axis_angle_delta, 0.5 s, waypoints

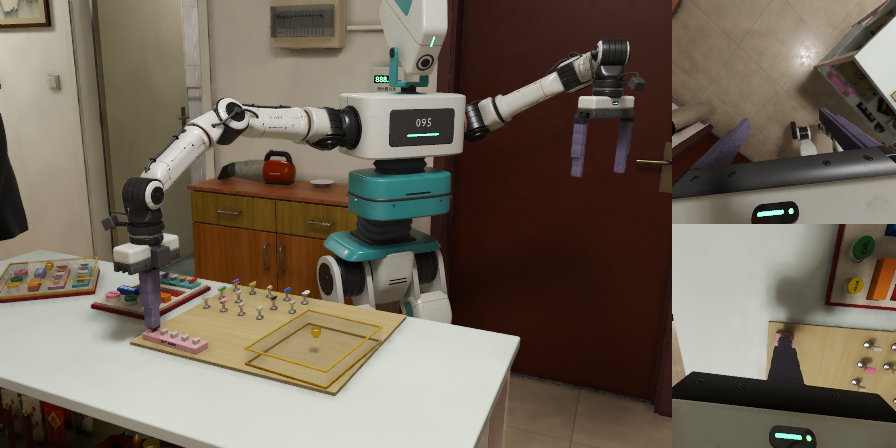R 319 -748 45, 0 0 -100, -57 82 0, 0. L 519 239 312, 0 0 -100, 0 -100 0, 128. Base. Camera 1497 -923 538, -87 43 -25, 44 90 0

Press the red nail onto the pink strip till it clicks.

right position: -0.1 0.0 -0.1; rotation: 0.96 -0.28 -0.09 0.4; gripper: 0.0
left position: 0.2 -0.4 0.1; rotation: 0.90 0.44 -0.02 0.3
base: 0.0 0.0 0.0
